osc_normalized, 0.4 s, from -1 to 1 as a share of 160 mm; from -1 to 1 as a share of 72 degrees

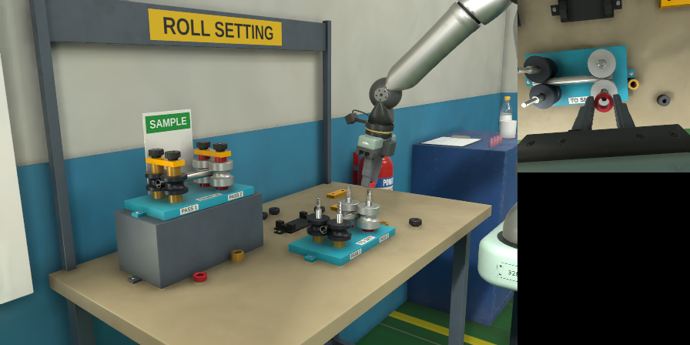R 97 -378 1004, 0 -17 -99, -100 0 0, 29. Base. Camera 1135 193 1272, -72 -66 -20, -67 74 -3

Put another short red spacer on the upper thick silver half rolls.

[0.001, -0.005, -0.051, -0.007, -0.001, 0.000, 0.98, 0.000, 0.000, 0.000]
